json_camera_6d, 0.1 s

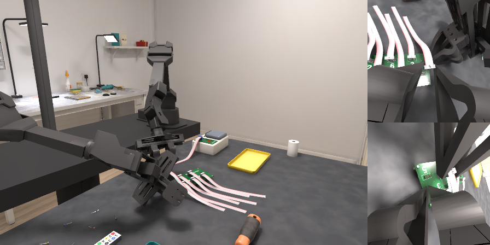R -40 186 736, 36 47 80, 59 -78 20, 2. L -50 141 752, 26 88 -40, -93 11 -36, 17. Camera 398, 0 -96 -27
{"right": {"position": [-0.040, 0.186, 0.736], "rotation": [-0.722, -0.401, 0.563, 0.588, -0.785, 0.196], "gripper": 0.002}, "left": {"position": [-0.050, 0.141, 0.752], "rotation": [0.276, -0.459, -0.844, -0.926, 0.107, -0.361], "gripper": 0.017}}

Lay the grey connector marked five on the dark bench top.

{"right": {"position": [-0.039, 0.186, 0.736], "rotation": [-0.723, -0.401, 0.563, 0.588, -0.785, 0.196], "gripper": 0.004}, "left": {"position": [-0.052, 0.136, 0.750], "rotation": [0.278, -0.461, -0.843, -0.923, 0.115, -0.367], "gripper": 0.007}}
